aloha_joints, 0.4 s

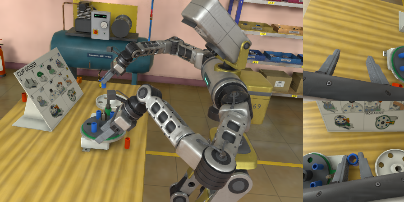R joints 89 62 -86 108 -116 63 44, 553 -267 210, 63 8 -77, 13 -99 0, 22. L joints 68 68 -57 127 -121 78 51, 479 260 242, 67 -6 -74, -8 -100 0, 60. Torso joints 424. Base. Camera 363 1054 761, -4 -90 -44, -100 0 9
[1.192, 1.196, -0.992, 2.218, -2.113, 1.359, 0.886, 0.55, 1.550, 1.085, -1.502, 1.884, -2.028, 1.091, 0.768, 0.20, 0.424, 0.000, 0.000, 0.000]

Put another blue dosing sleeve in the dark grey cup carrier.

[1.191, 1.196, -0.992, 2.218, -2.113, 1.358, 0.886, 0.55, 1.552, 0.878, -1.499, 1.783, -1.913, 1.012, 0.556, 0.15, 0.424, 0.000, 0.000, 0.000]
